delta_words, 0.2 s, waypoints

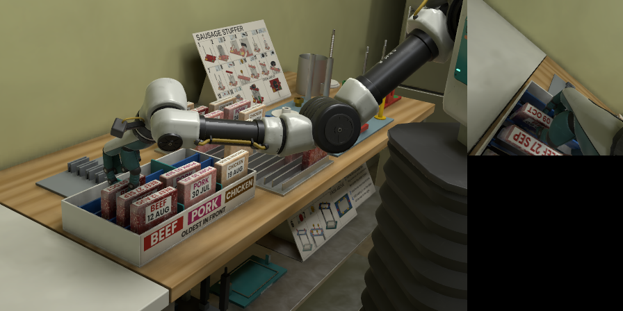R -191 530 1063, 3 100 -1, -81 3 58, 15, tips 14 26 124, 15 67 125, 7 45 63, -10 43 56, -22 42 51. Base. Camera 638, 2 39 92, 100 -6 0

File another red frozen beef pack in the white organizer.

R up 24 away 3 tipaway 0 open 7t501495500i500505500m500499506r500498506l501497505 B500500500
